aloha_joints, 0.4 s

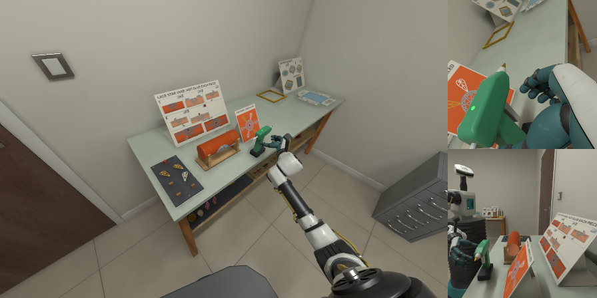R joints 10 34 96 -9 -36 125, 596 -461 115, 90 27 -34, 28 -96 -4, 74, tips 15 2 124, 21 91 125, 4 91 125, -13 92 122, -27 90 109. Torso joints 271. Base. Camera 121 -34 594, 68 -27 -68, -34 -94 3
[0.173, 0.598, 1.672, -0.165, -0.629, 2.184, 0.77, 0.015, 0.002, 0.124, 0.021, 0.091, 0.125, 0.004, 0.091, 0.125, -0.013, 0.092, 0.122, -0.027, 0.090, 0.109, 0.271, 0.000, 0.000, 0.000]

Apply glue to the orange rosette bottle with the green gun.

[0.188, 0.578, 1.656, -0.181, -0.631, 2.178, 0.77, 0.015, 0.002, 0.124, 0.021, 0.092, 0.126, 0.004, 0.091, 0.125, -0.013, 0.092, 0.122, -0.028, 0.094, 0.107, 0.271, 0.000, 0.000, 0.000]
